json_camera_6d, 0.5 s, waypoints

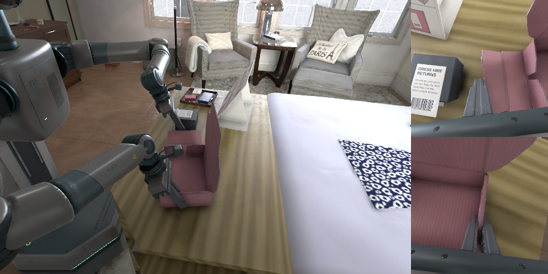R -77 215 755, 39 72 57, 9 59 -81, 8. L -109 -39 1043, 38 71 60, 16 59 -80, 0. Base. Camera 641, 4 -81 -59
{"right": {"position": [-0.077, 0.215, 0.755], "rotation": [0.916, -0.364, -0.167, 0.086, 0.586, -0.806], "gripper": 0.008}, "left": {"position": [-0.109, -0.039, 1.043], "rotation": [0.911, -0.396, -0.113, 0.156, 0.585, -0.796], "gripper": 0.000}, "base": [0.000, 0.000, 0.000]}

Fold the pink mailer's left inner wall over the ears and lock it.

{"right": {"position": [-0.077, 0.217, 0.758], "rotation": [0.921, -0.354, -0.163, 0.083, 0.586, -0.806], "gripper": 0.000}, "left": {"position": [-0.100, -0.041, 0.950], "rotation": [0.902, -0.432, -0.004, 0.159, 0.340, -0.927], "gripper": 0.000}, "base": [0.000, 0.000, 0.000]}
